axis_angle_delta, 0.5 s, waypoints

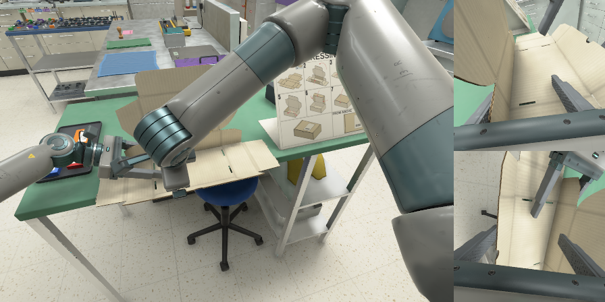R 558 -26 76, 56 -2 -83, 82 -2 56, 126. L 662 10 21, -1 -91 -41, -100 4 -5, 93. Base. Camera 133 -25 489, 72 -24 -65, -31 -95 0

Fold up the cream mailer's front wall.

right position: 6.4 -0.3 -0.2; rotation: 0.05 1.00 0.00 10.3; gripper: 9.4
left position: -0.2 0.0 -1.2; rotation: 0.70 -0.70 -0.15 2.0; gripper: 9.3
base: 0.0 0.0 0.0
